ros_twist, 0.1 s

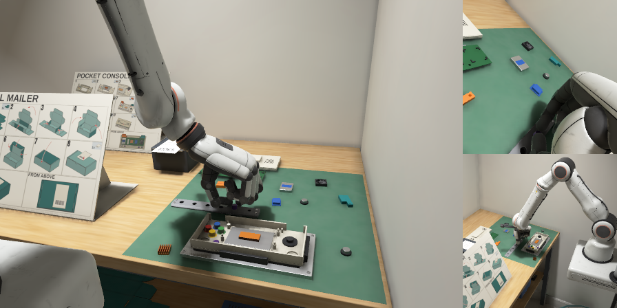R 587 -159 814, 1 -2 -100, 27 -96 2, 0, tips 24 53 155, 26 79 156, 9 62 100, -14 57 89, -30 56 80. Base. Camera -42 -303 1199, 91 21 -36, 21 -98 -4

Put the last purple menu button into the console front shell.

twist: {linear: {x: 0.004, y: 0.000, z: 0.010}, angular: {x: 0.00, y: 0.00, z: 0.00}}
gripper: {position: 0.000}
thumb: {thumb_x: 0.000, thumb_y: 0.000, thumb_z: 0.000}
index: {index_x: 0.000, index_y: 0.000, index_z: 0.000}
middle: {middle_x: 0.000, middle_y: 0.000, middle_z: 0.000}
ring: {ring_x: 0.000, ring_y: 0.000, ring_z: 0.000}
little: {little_x: 0.000, little_y: 0.000, little_z: 0.000}
cmd_vel: {linear: {x: 0.000, y: 0.000}, angular: {z: 0.00}}
